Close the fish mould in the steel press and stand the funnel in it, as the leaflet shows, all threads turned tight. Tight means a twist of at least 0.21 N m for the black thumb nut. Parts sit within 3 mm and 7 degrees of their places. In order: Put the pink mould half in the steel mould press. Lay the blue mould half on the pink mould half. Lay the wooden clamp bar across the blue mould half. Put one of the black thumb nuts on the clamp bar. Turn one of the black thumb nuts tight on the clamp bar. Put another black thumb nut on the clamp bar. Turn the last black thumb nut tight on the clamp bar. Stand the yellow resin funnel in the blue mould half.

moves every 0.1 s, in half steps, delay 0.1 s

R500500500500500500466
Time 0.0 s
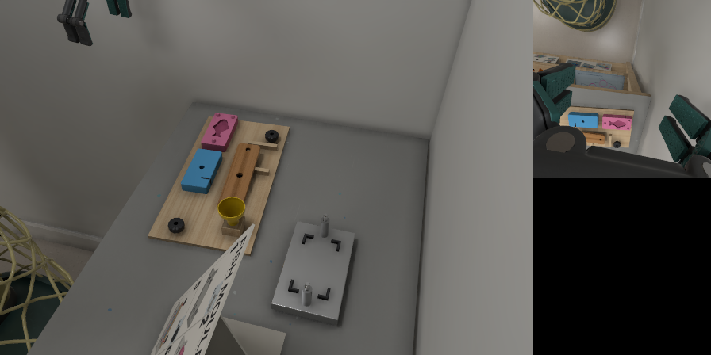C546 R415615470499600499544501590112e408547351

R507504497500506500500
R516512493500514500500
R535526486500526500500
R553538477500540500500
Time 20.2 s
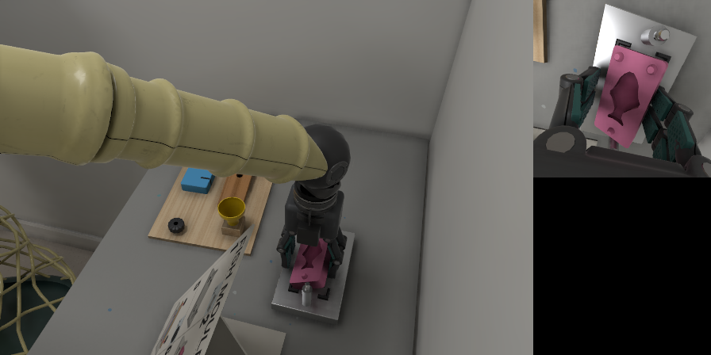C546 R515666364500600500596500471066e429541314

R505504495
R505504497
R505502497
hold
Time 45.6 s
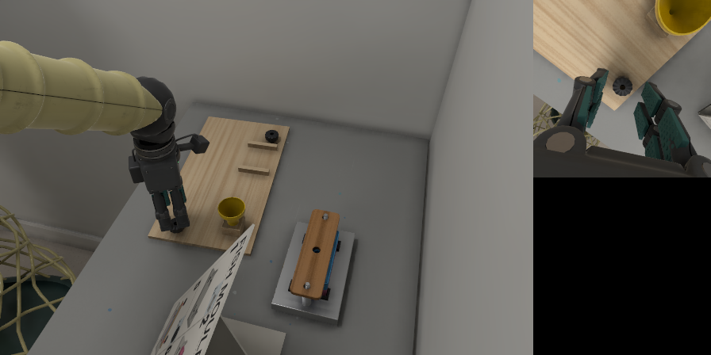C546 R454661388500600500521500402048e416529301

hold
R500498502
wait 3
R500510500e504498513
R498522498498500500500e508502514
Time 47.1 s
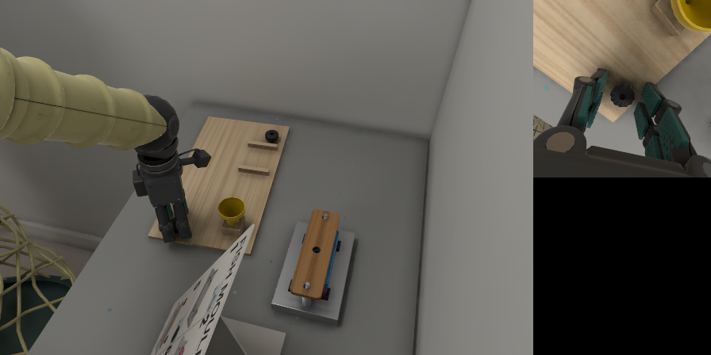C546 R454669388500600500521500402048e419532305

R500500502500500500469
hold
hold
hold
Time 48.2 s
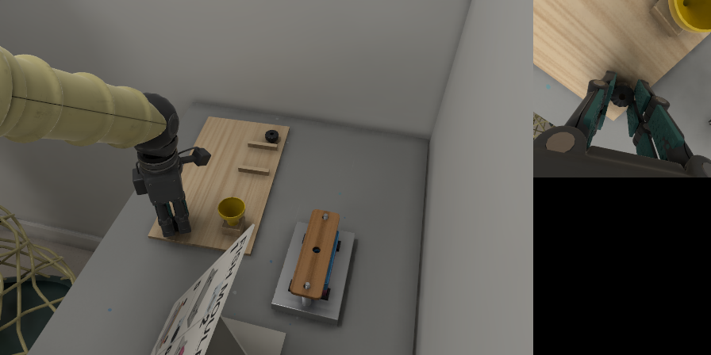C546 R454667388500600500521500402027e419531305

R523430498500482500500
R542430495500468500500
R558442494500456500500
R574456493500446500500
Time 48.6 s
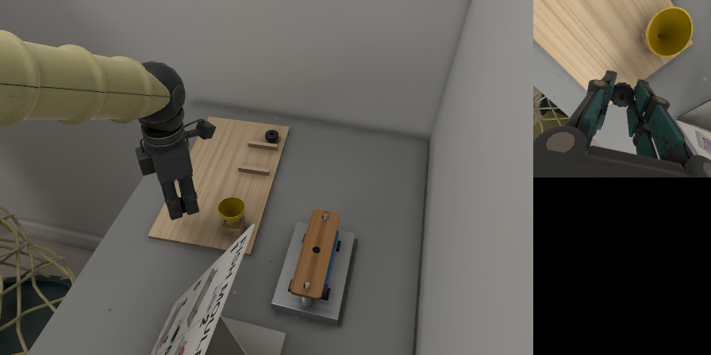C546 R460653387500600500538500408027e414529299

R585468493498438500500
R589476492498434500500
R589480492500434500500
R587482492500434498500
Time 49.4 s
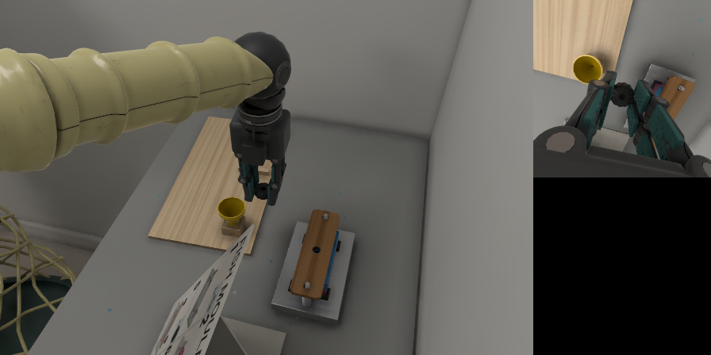C546 R498642383499600500598501480027e423544297

R581482492500438498500
R572488495500444498500
R562494495498452498500
R549502497498462498500
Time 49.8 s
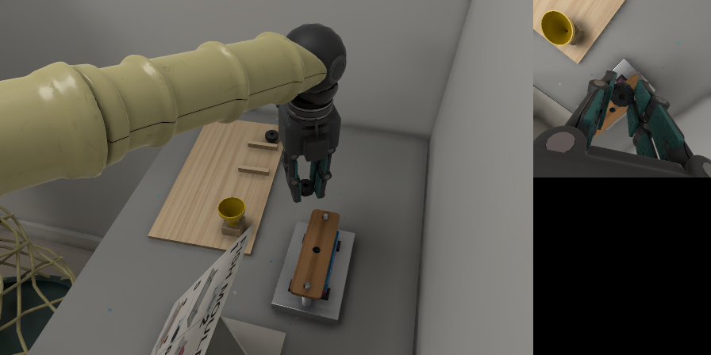C546 R515639382499600501597501524027e428552302

R537508497498472498500
R523512498500482498500
R512512500500490500500
hold
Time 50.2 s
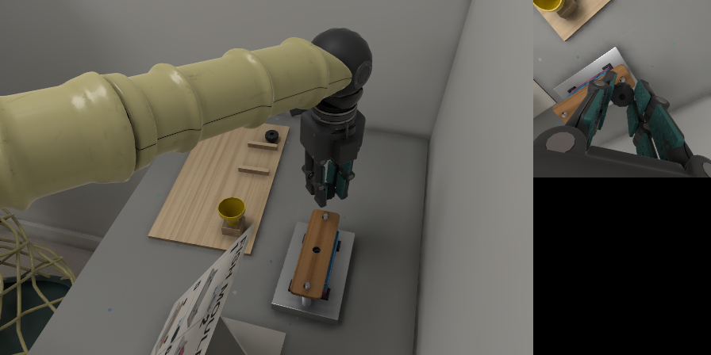C546 R522641381500600500591500542027e432557305

hold
hold
hold
hold
R500502500
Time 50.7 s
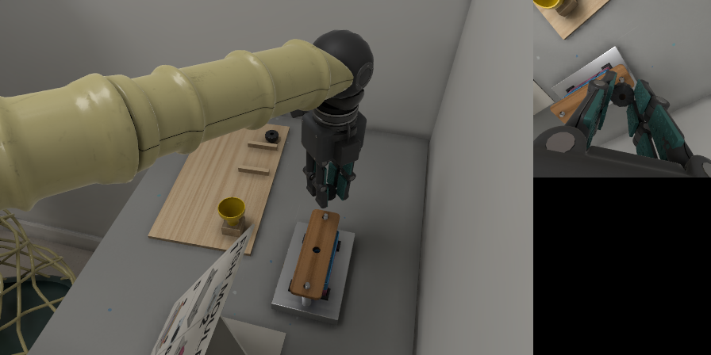C546 R522642381500600500591500542027e432557306

hold
hold
R498498500
hold
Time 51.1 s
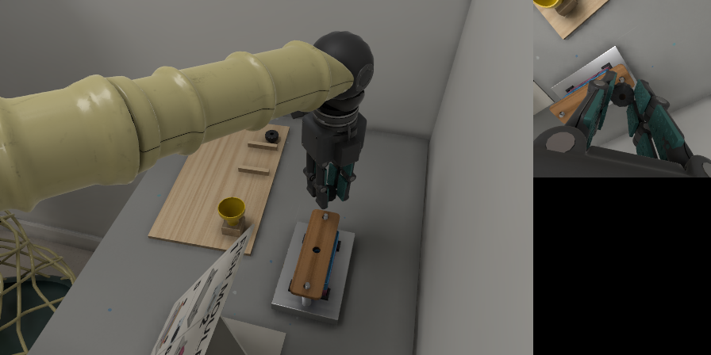C546 R522642381500600500591500542027e432557306

R500500500
R500512500
R500528500
R500540500
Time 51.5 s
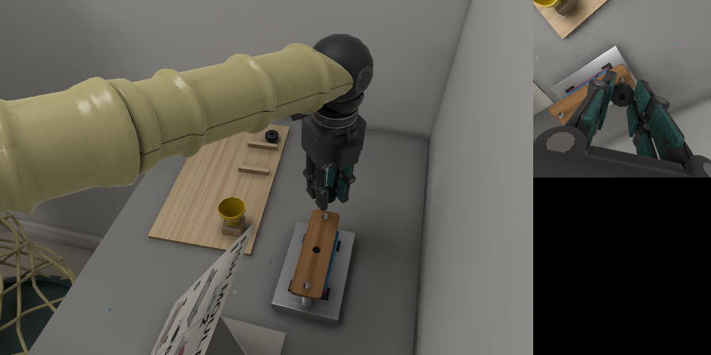C546 R522644381500600500591500542027e432558306

R500544502
R500534502
R500524502
R500514500
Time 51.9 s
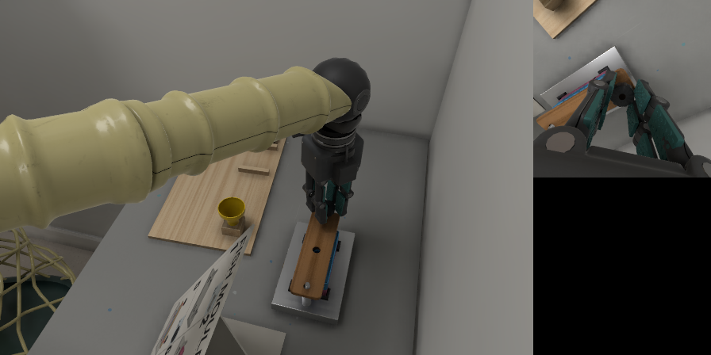C546 R522652381499600500591501542027e434562306

R500510500
hold
hold
R498504500500522502500
R498504500500550502500
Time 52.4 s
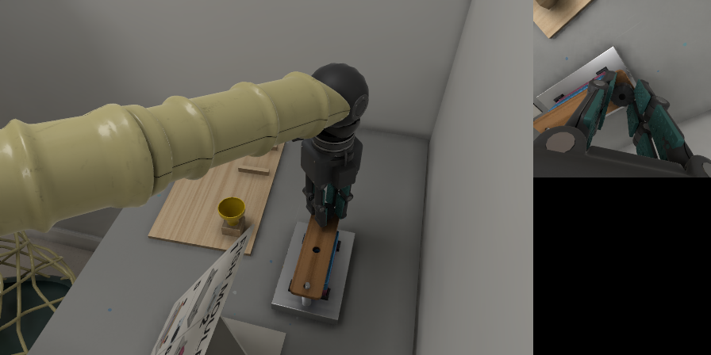C546 R522653381500600500591500542027e434563306

R498504500500576502500
R498504500502596502500
R498504500502604500500e499474516
R498504500500606502500
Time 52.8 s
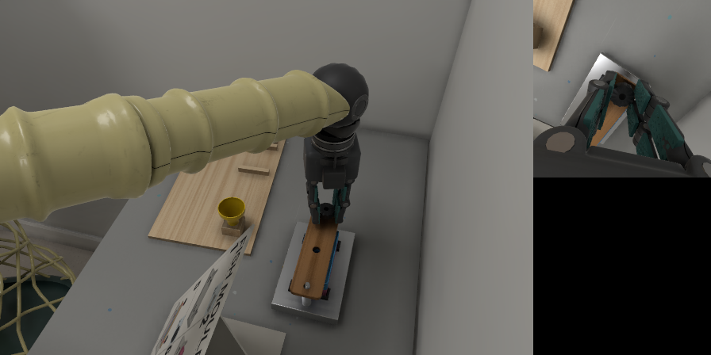C546 R522653381500600500600500491027e434560308

R498504500500606502500
R498504500502606500500
R498504500502606500500
R498502500502606502500
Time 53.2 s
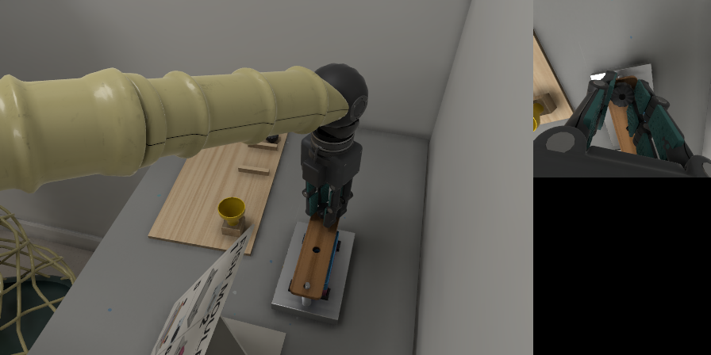C546 R522653381501600501564500423027e433554311

R498502500502608502500e497466530
R498502500502610502500
R498502500500610500500
R498500500500610500500
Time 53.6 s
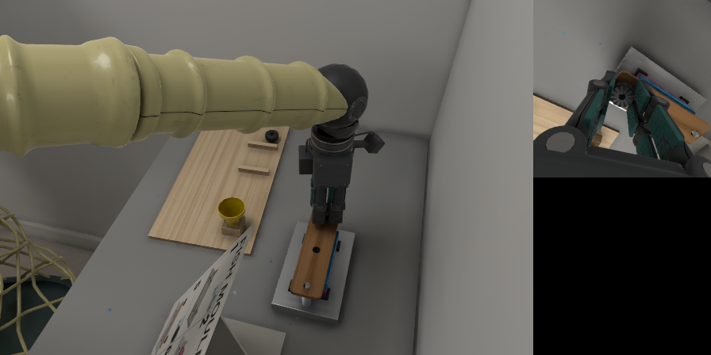C546 R522653381500600501488501401027e432547317

R498500500500610500500
R498500500500612500500
R498500500500612500500e494466546
R498500500500610500500
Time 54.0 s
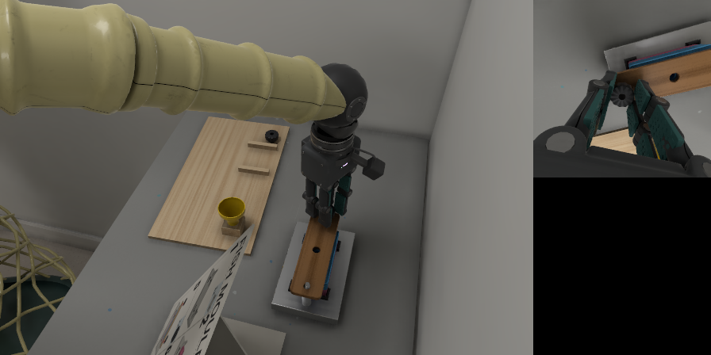C546 R522653381501600500418501442027e431540325

R498498500500598500500
R498498500500578500500e497490516
R498498500500548500500
R498498500500520500500
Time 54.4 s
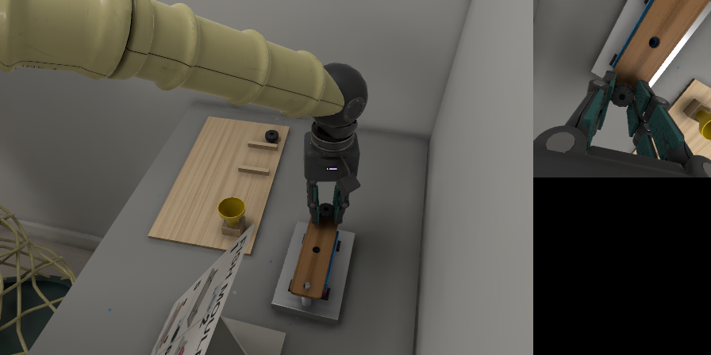C546 R522653381501600500401501510027e430535332

hold
hold
R498496500
R498494500
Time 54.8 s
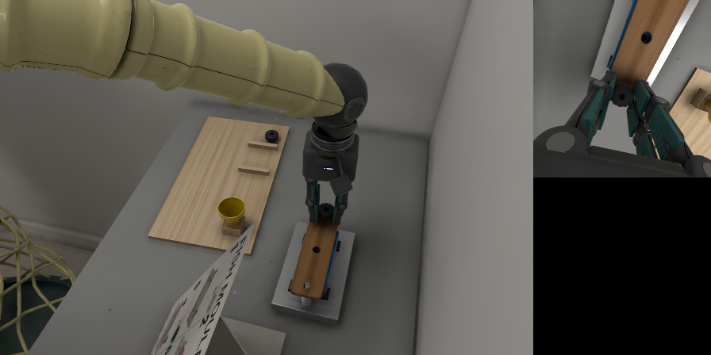C546 R522653381501600500402501519027e430535332

hold
hold
R498498500500500500500
hold
hold
hold
R500498500500500500500
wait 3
R500500500
hold
hold
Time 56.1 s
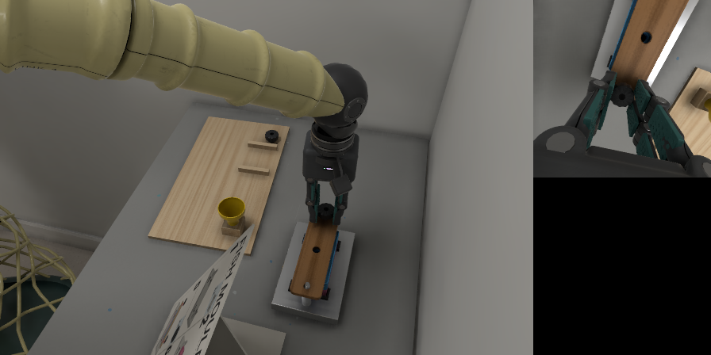C546 R522653381501600500402501520026e430535332

hold
R498496500500476500513
R498494500500448500500
R498496500500420500500
R500500500500402500500
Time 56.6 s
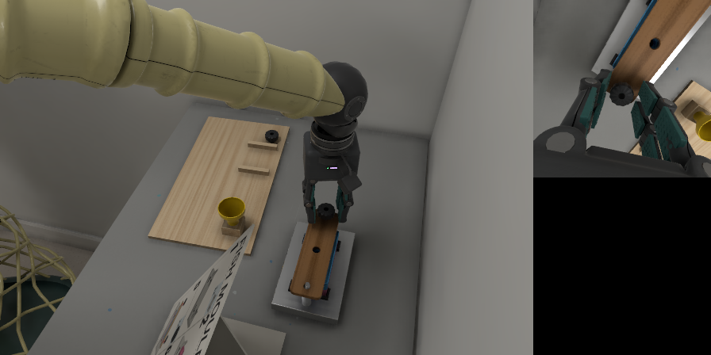C546 R522653381501600500400501493040e430537329

R500500500500392500500
R500500500498390500500
R500500500498390500500
R500500502500390500500e505530472
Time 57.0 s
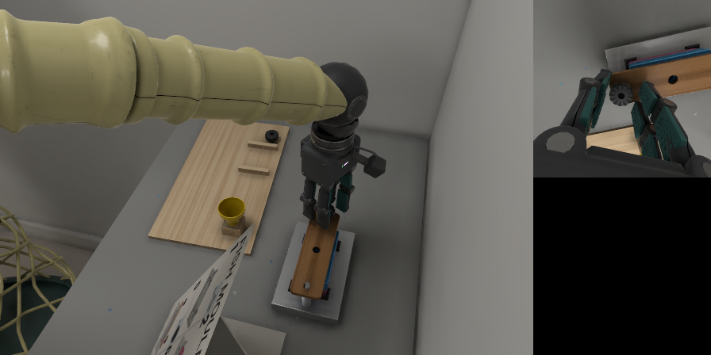C546 R522653381500600500436500423040e431544320

R500500502500392500500
R500500502500394500500
R498502500500396500500
R500502500500396500500
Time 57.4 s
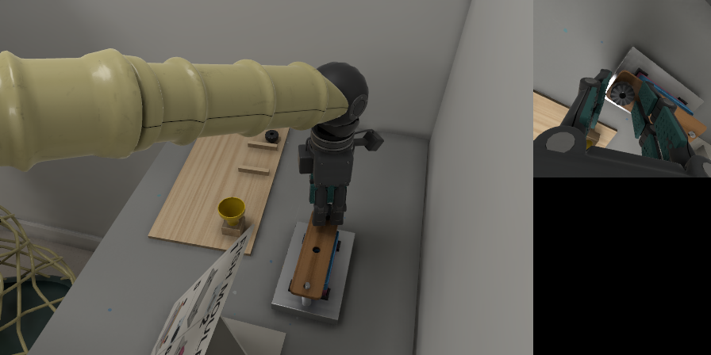C546 R522653381500600500512500401040e432550314

R500502500498396500500
R500500500498396500500
R498500502500394500500
R500500500500394500500
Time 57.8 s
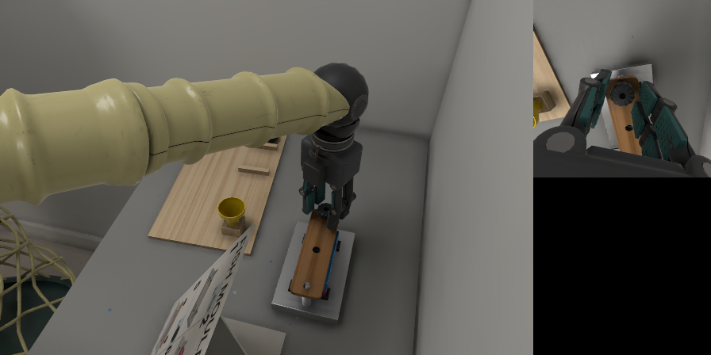C546 R522653381500600500579500439040e433557310

R500500500498396500500
R500500502500396500500
R500500502500396500500
R500502500498396500500
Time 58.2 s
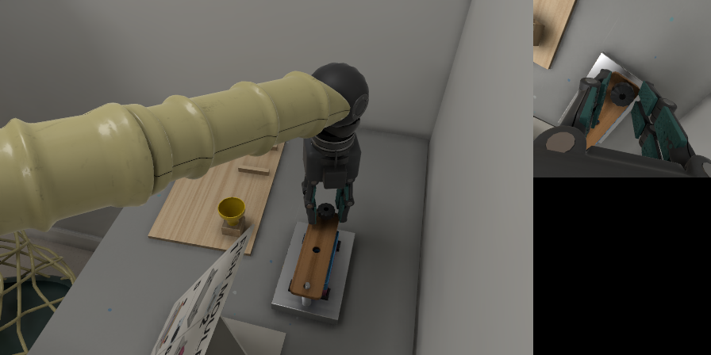C546 R522653381500600500599500514040e434563306

R500500500498394500500
R500502500500394500500
R500500502500402500500
R500500500500420500500e502522490
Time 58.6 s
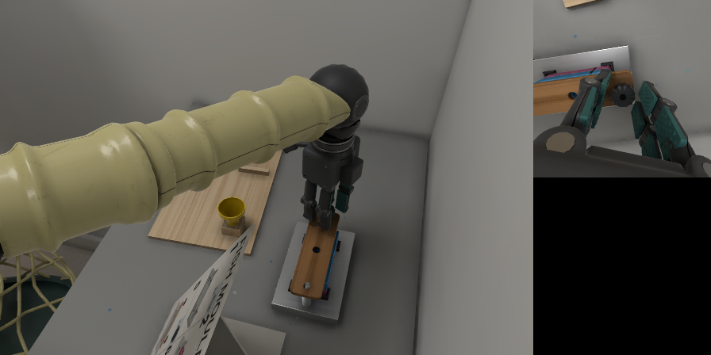C546 R522654381500600500560500580040e434568304

R498500500500452500476
R500500500500502500500
R500498502500548500500e499482508
R500498500500582500500
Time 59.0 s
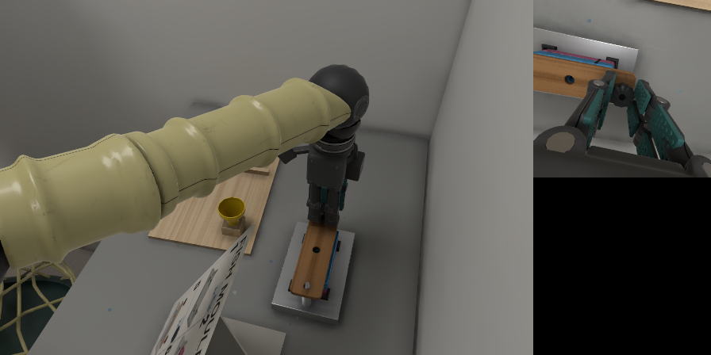C546 R522654381500600500543500590027e435570303

R500498500500600500500
R500498500500606500500e498474512
R500498500500606500500
R500498500500604500500
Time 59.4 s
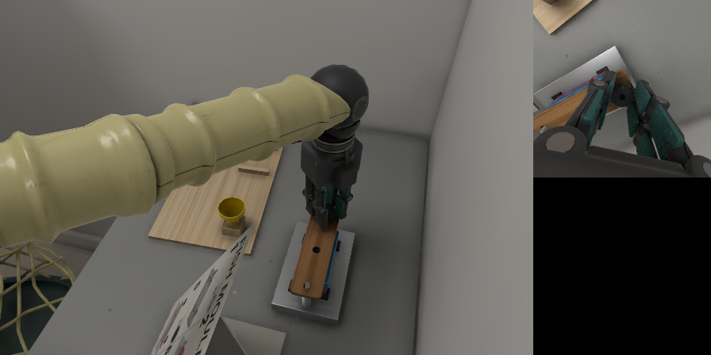C546 R522654381500600500593500538027e434565305

R500498500500604500500
R500498500500606500500
R500498500500606500500
R500498500500606500500e497472518
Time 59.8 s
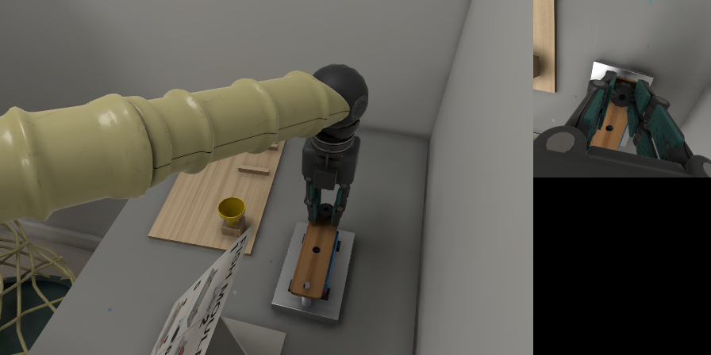C546 R522654381500600500592500460027e434560308

R500498500500604500500
R500498500502604500500
R500498500502606500500
R500498500500606500500e496468524
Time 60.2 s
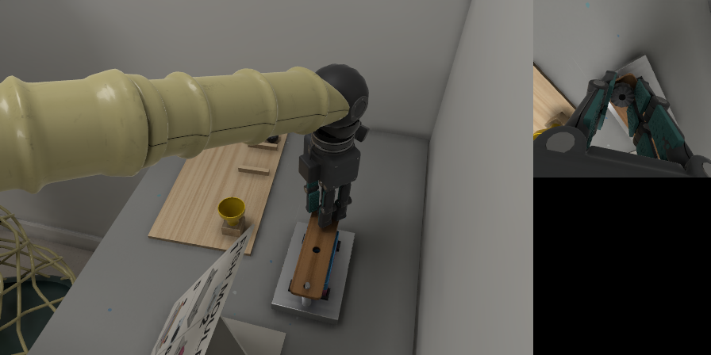C546 R522654381500600500536500407027e433555311

R500498500500604500500
R500498500500606500500
R500498500500608500500
R500498500500610500500e494464535
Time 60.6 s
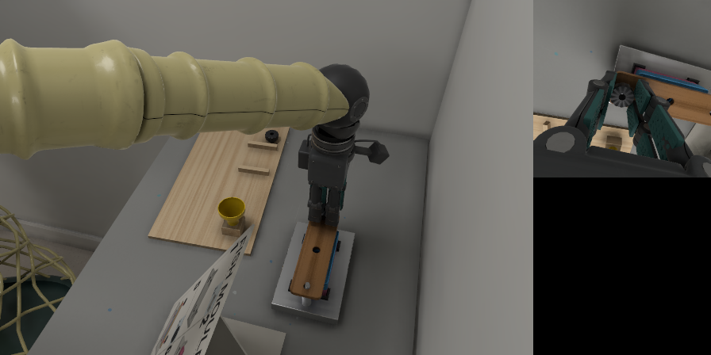C546 R522654381499600500458500409027e433549317

R500498500500610500500
R500498500500610500500
R500498500500610500500
R500498500500598500500
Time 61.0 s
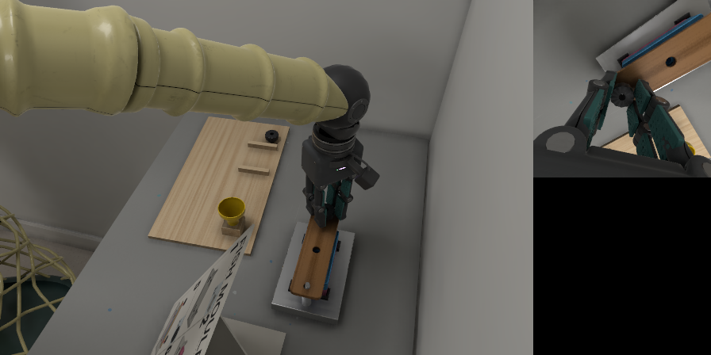C546 R522654381499600500405499470027e432542324

R500498500498578500500
R500498500498548500500
R500498500500520500500
hold
